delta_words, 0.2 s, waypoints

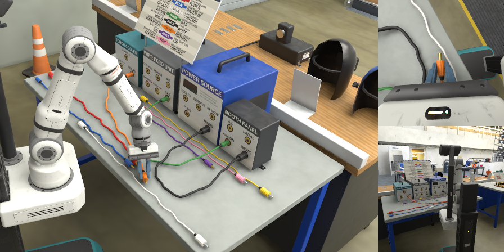R -86 1134 1228, 11 92 -38, -96 0 -27, 18. Base. Camera 1162, 4 59 81, 100 -7 0

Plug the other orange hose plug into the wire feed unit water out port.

R up 40 away 10 tipaway 0 close 18 B500500500
